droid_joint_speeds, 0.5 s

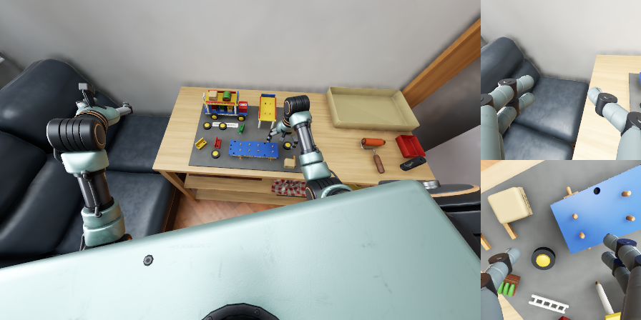R joints 17 10 91 10 -107 -54, 500 -298 856, 0 0 -100, 58 81 0, 100, tips 0 -59 147, 12 58 148, -12 58 148. L joints 10 17 129 1 -76 91, 592 317 1132, 89 17 -44, 5 -96 -27, 64, tips 0 41 146, 12 -40 147, -12 -40 147. Torso joints 770. Base. Camera 116 -13 1512, 45 -9 -89, -21 -98 0

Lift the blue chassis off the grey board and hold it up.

[0.10, -0.42, -0.10, -0.42, 0.00, 1.56, 0.17, 0.000, 0.003, 0.001, 0.000, 0.000, 0.000, 0.000, 0.000, 0.000, 0.00, 0.00, 0.00, 0.00, 0.00, 0.00, 0.49, 0.000, 0.000, 0.000, 0.000, 0.000, 0.000, 0.000, 0.000, 0.000, 0.000, 0.000, 0.000, 0.000]
